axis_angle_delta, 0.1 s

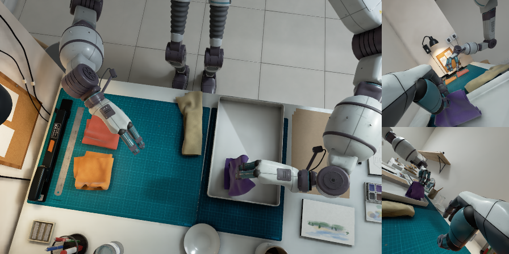R 667 -135 118, 36 37 -86, 59 62 52, 50, tips 21 23 153, 30 93 155, 6 93 155. L 725 240 128, 2 -54 -84, -3 84 -54, 0, tips 23 -49 152, 29 -70 155, 6 -69 154. Base. Camera 871 78 1038, -29 -3 -96, -14 99 1

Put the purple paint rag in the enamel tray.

right position: 0.0 0.0 0.0; gripper: 5.0; thumb: 0.0 0.0 0.0; index: 0.0 0.0 0.0; middle: 0.0 0.0 0.0
left position: 0.0 1.5 -0.7; rotation: 0.99 0.12 0.00 1.3; thumb: 0.0 -1.4 -0.5; index: 0.0 1.2 -0.4; middle: 0.0 0.4 -0.2
base: 0.0 0.0 0.0
